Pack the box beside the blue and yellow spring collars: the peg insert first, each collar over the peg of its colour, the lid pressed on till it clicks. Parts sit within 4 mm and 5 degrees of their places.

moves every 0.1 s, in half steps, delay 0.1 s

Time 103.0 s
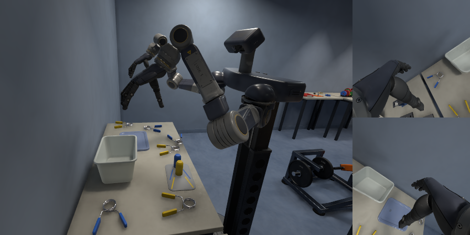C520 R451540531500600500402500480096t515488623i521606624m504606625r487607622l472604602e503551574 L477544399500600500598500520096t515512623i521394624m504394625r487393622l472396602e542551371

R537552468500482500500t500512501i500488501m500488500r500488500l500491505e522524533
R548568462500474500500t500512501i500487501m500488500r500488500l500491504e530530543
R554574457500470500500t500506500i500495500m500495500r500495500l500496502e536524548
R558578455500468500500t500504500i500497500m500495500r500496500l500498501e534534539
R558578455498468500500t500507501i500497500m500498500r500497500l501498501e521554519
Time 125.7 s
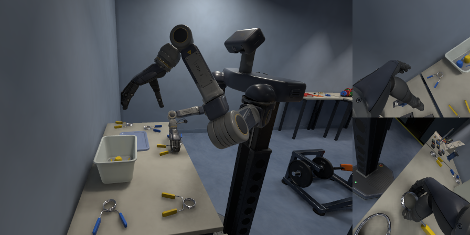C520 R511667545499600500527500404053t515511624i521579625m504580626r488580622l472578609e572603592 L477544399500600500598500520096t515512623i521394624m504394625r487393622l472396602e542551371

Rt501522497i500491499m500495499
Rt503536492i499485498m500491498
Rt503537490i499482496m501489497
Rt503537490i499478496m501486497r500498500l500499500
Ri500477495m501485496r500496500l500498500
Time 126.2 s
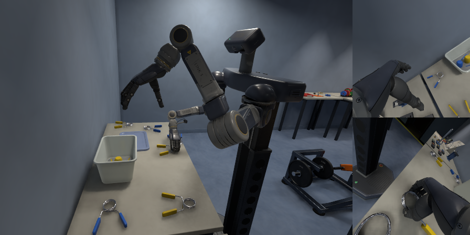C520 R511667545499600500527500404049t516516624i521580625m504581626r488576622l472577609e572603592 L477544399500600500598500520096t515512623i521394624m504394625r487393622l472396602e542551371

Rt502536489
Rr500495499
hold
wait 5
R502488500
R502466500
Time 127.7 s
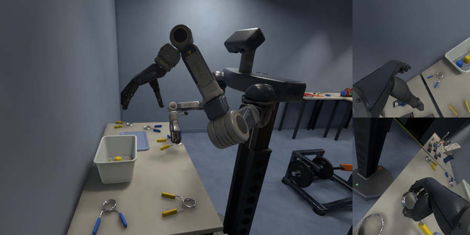C520 R511647545500600501527501404049t516516624i523578625m504580625r487574622l472575609e571597597 L477544399500600500598500520096t515512623i521394624m504394625r487393622l472396602e542551371

R502474498
R502494500t500537489i498479496r501495499
hold
hold
R502466500
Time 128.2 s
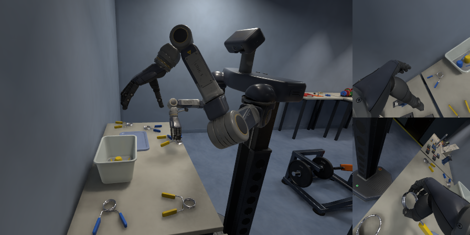C520 R511644545500600500527500404049t515516624i522578625m504580625r487574622l472575609e571596597 L477544399500600500598500520096t515512623i521394624m504394625r487393622l472396602e542551371

R500432498500502500500
R492414490500510502500e479470517
R483412481500518502500e473468517
R475426473500526502500e470478511
R467448469500532502500e470488505
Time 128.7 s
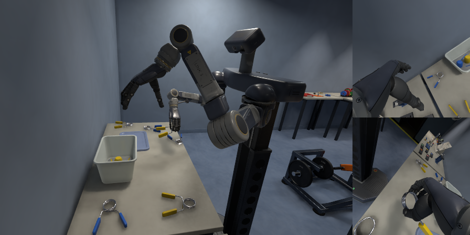C520 R508624542499600501517501402049t515516624i522578625m504580625r487574622l472575609e567590601 L477544399500600500598500520096t515512623i521394624m504394625r487393622l472396602e542551371

R462468468498534502500e472494501
R462482466498536502500
R464492466500536502500
R464496466500536502500
R464496466500536502500
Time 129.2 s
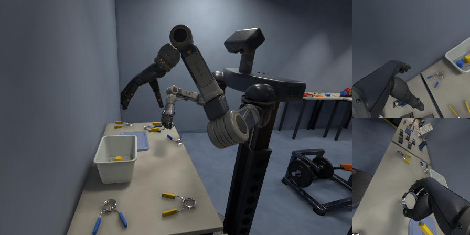C520 R497618533499600501484501401049t515516624i522578625m504580625r487574622l472575609e559589601 L477544399500600500598500520096t515512623i521394624m504394625r487393622l472396602e542551371

R464496468500536504500
R462498466500536504500e466496496
R462498464500536502500e458492494
R458496462500536502500e450494490
R454494460500534504500
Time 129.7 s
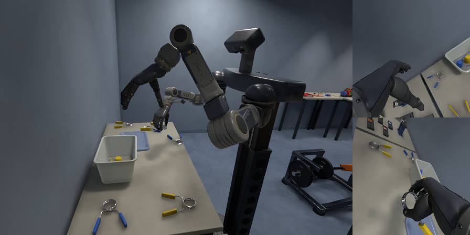C520 R484618522498600502448501415049t515516624i522578625m504580625r487574622l472575609e547588599 L477544399500600500598500520096t515512623i521394624m504394625r487393622l472396602e542551371

R450494456500534504500
R448496452500536502500
R444496449502536502500
R439494445502536504500
R433494439502536504500e409484440
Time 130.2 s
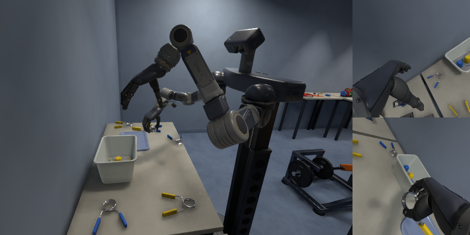C520 R470617510498600504425501434049t515516624i522578625m504580625r487574622l472575609e531587593 L477544399500600500598500520096t515512623i521394624m504394625r487393622l472396602e542551371

R429494435502536502500e409478430
R425494433502534502500i497478496m501486497r502495499e414480420
R425494433502532504500e422480411
R425494435502528504500e432476411
R425494435502526502500e442474407
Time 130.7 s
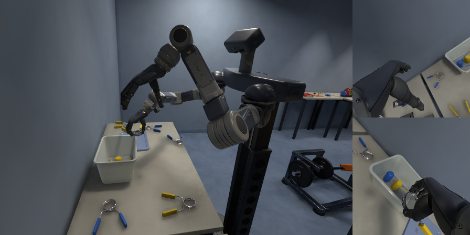C520 R446616490498600506407500464049t515516624i521579626m504580625r488574622l472575609e503580568 L477544398500600500598500520096t515512623i521394624m504394625r487393622l472396602e542551371

R429494437502524502500e452474406
R433494443502522502500
R444494453502518502500
R456494464502514502500
R475496483
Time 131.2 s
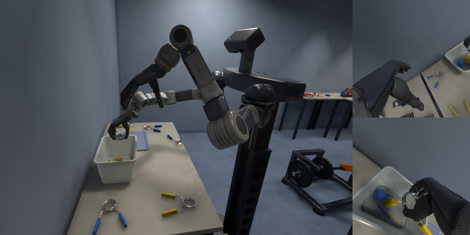C520 R430615475499600508402501481049t515516624i521579626m504580625r488574622l472575609e495575548 L477544398500600500598500520096t515512623i521394624m504394625r487393622l472396602e542551371

hold
R502498504
hold
R504504504
R502532504496500500500
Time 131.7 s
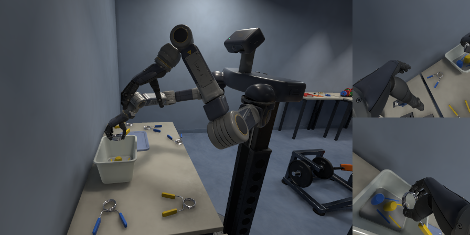C520 R428615474498600508402500483049t515516624i521579626m504580625r488574622l472575609e494574543 L477544398500600500598500520096t515512623i521394624m504394625r487393622l472396602e542551371

R502562504490498500500e513536515
R502584506490498498500e517544515
R502592506492498498500e518548505
R502590504e518544497
R502584502498500502500e514536491
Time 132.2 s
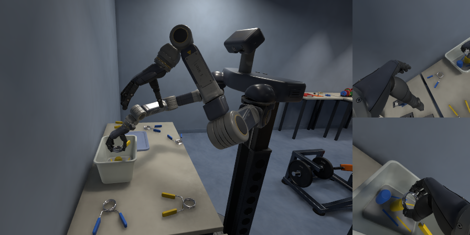C520 R428638475500600501402500481049t515516624i521579626m504580626r488574622l472575609e498586546 L477544398500600500598500520096t515512623i521394624m504394625r487393622l472396602e542551371

R504576500e511530487
R502568502500500500500
R502560502
R502552502
R502542502
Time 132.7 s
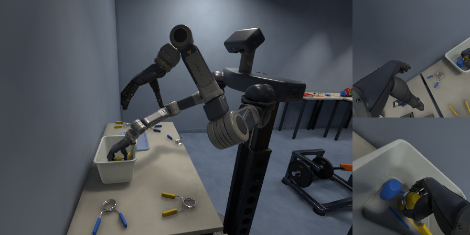C520 R428656474500600500402500481049t515516624i520579626m504580626r488574622l472575609e501592544 L477544398500600500598500520096t515512623i521394624m504394625r487393622l472396602e542551371

R502536502
R502528502
R502520502
R502510502
hold
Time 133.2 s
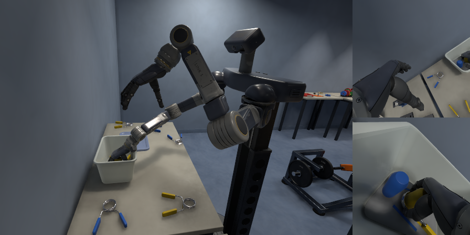C520 R428664474499600500402499481049t515516624i520578626m504580625r488574622l472575609e503596541 L477544398500600500598500520096t515512623i521394624m504394625r487393622l472396602e542551371

hold
Rt500537488i500479495
hold
hold
R502496502
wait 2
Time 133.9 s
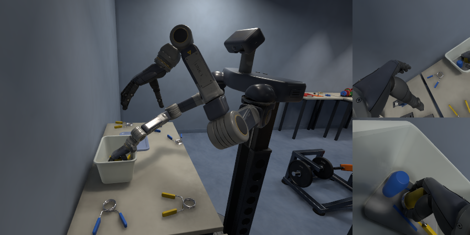C520 R428664475499600501402499481049t515515624i521578625m504580625r488574622l472575609e503596541 L477544398500600500598500520096t515512623i521394624m504394625r487393622l472396602e542551371

hold
Rt500520496i499490498m500493499r500498500 L522522499e525510481
Rt501500500i500500501m500499500r500499500 L542548496e556518461
Rt500499500i500502500m500502500r500502500l500502500 L556562493e576520454
Rt500498500i500503500m500503500r500503500l500503500 L562570491e592520454
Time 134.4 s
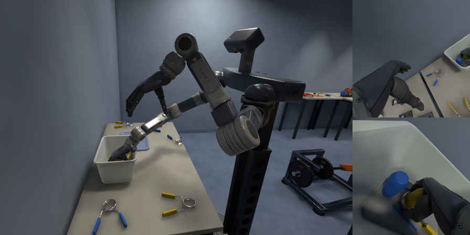C520 R428664475499600500402499481053t515512624i521579626m504581626r488575622l472575609e503596541 L484553397500600500598500520096t515512623i521394624m504394625r487393622l472396602e553554364

Rt500498500i500504500m500504500r500504500l500505500 L562574493e600512459
Rt500492500i500507500m500507500r500510500l500511500 L562576495e595522472
R502496502t500486500i500514500m500514500r500516500l500517498 L562574493e579544482
Rt500489500i500510500m500510500r500515500 L562574493e572566491
Rm500504500 L562574493e568568501
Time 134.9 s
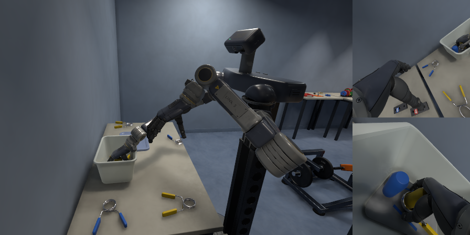C520 R428664474499600500402499481078t515500624i521593626m504594626r488591622l472594608e503596541 L501575395500600500598500520096t515512623i521394624m504394625r487393622l472396602e578564357

R502494502t500499500 L562570493e572568507
R502468502e492484508 L554562494e567562513
R502440504e487474515 L544552496e557552515
R502420504e485470517 L526528501500498500500
R502406502e485468515 L508506504
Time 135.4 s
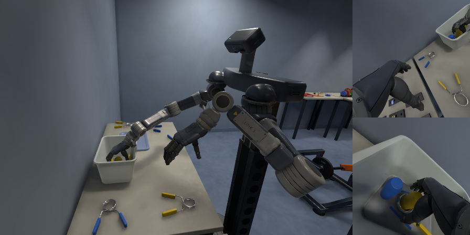C520 R428655474499600500402499481079t515499624i521593626m504594626r488594622l472594607e501593543 L513590393500600500598500520096t515512623i521394624m504394625r487393622l472396602e594578359

R502400502e483462513
R504402504e485460513
R521410517e491466528
R540418532
R554436550 L504498502
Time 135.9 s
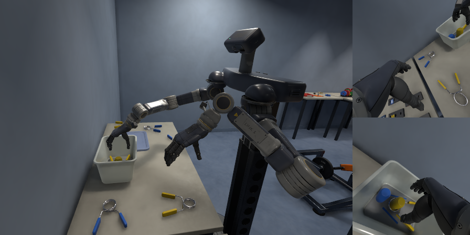C520 R431629477499600500402499481079t515499624i521593626m504594626r488595622l472594607e498583549 L513590393500600500598500521096t515512623i521394624m504394625r487393622l472396602e595579360

R565452559
R571466563500498498500
R575474565e537508570
R575480567e541504570
R575484567e547508566
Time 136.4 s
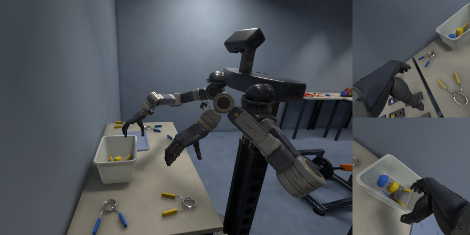C520 R449617493499600500402499480079t515499624i521593626m504594626r488595622l472594607e505584568 L514590393500600500598500521096t515512623i521394624m504394625r487393622l472396602e595579360

R575484565e551510562
R575484563500498498500e555508558
R567486557e554508552
R554490548e548508540
R531494527e527504523
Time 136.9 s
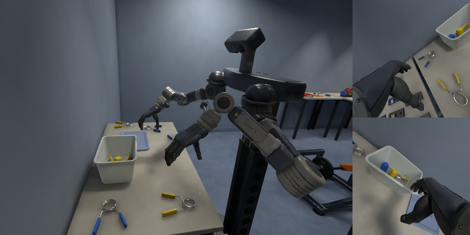C520 R470612511499600500402499480079t515499624i521593626m504594626r488595622l472594607e522586587 L514590393500600500598500521096t515512623i521394624m504394625r487393622l472396602e595579360

R510498508e506498506
hold
hold
hold
hold
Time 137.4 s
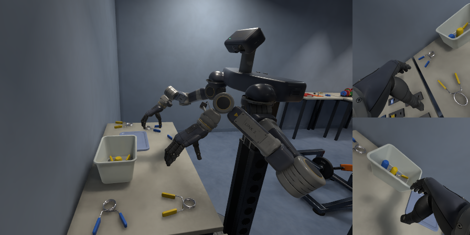C520 R471612512500600500402500480079t515499624i521593626m504594626r488595622l472594607e523586588 L513590393500600500598500521096t515512623i521394624m504394625r487393622l472396602e595579360

L506498502
L506498502
hold
hold
hold
B501495502
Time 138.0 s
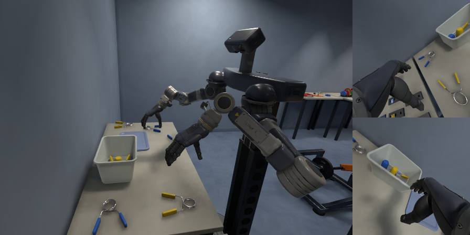C520 R471612512500600500402500480079t515499624i521593626m504594626r488595622l472594607e523586588 L514590393500600500598500521096t515512623i521394624m504394625r487393622l472396602e595579360

B502487505
B503478509
B504470512
B505461515
B506454518
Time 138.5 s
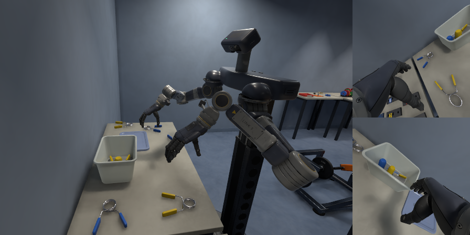C520 R466612518500600500403500477079t515499624i521593626m504594626r488595622l472594607e518586594 L513590401500600501597500524096t515512623i521394624m504394625r487393622l472396602e595579368

B507448521
B508444523
B509440524
B510437525
B510435526
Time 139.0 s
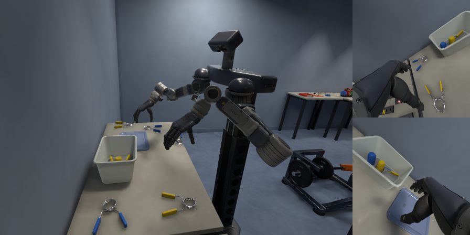C520 R451612538500600500405500467079t515499624i521593626m504594626r488595622l472594607e493586620 L509590426500600500594500533096t515512623i521394624m504394625r487393622l472396602e594579403

B509435526
B509436526
B509438525
B509442523
B508447521
